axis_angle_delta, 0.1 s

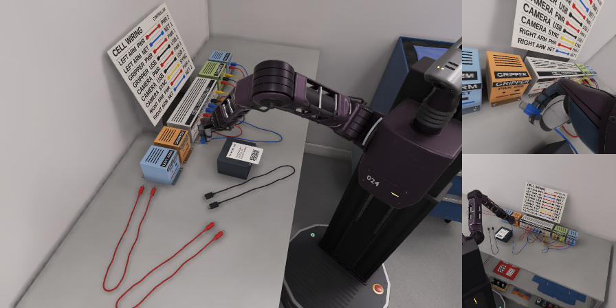R 299 -551 95, 18 -6 -98, -33 -94 0, 10, tips 13 27 104, 19 49 105, 5 50 105, -9 36 47, -18 36 43. Base. Camera 743 69 831, -46 -50 -73, -74 68 0

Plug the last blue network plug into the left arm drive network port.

position: 4.2 2.1 -0.6; rotation: 0.00 0.00 -1.00 14.3; gripper: 0.0; thumb: 0.0 1.4 -0.4; index: -0.1 -0.8 -0.3; middle: 0.0 -0.6 -0.3; ring: 0.0 0.0 0.0; little: 0.0 0.0 0.0
base: 0.0 0.0 0.0
